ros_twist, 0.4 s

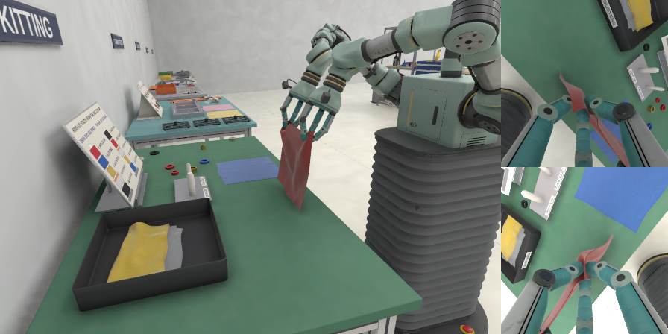R 571 -76 232, 46 0 -89, -89 0 -46, 2, tips 0 -10 148, 8 5 149, -7 5 149. L 572 89 232, 47 1 -88, 88 0 47, 0, tips 0 8 147, 6 -5 148, -5 -5 148. Base. Camera 906 889 481, -18 -91 -37, -98 22 -5

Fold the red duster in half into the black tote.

right_twist: {linear: {x: 0.022, y: 0.002, z: 0.137}, angular: {x: -0.01, y: 0.07, z: 0.00}}
right_gripper: {position: 0.019}
right_thumb: {thumb_x: 0.000, thumb_y: 0.000, thumb_z: 0.000}
right_index: {index_x: 0.000, index_y: 0.000, index_z: 0.000}
right_middle: {middle_x: 0.000, middle_y: 0.000, middle_z: 0.000}
left_twist: {linear: {x: 0.021, y: 0.001, z: 0.136}, angular: {x: 0.01, y: 0.08, z: 0.00}}
left_gripper: {position: 0.017}
left_thumb: {thumb_x: 0.000, thumb_y: 0.000, thumb_z: 0.000}
left_index: {index_x: 0.000, index_y: 0.000, index_z: 0.000}
left_middle: {middle_x: 0.000, middle_y: 0.000, middle_z: 0.000}
cmd_vel: {linear: {x: 0.000, y: 0.000}, angular: {z: 0.000}}
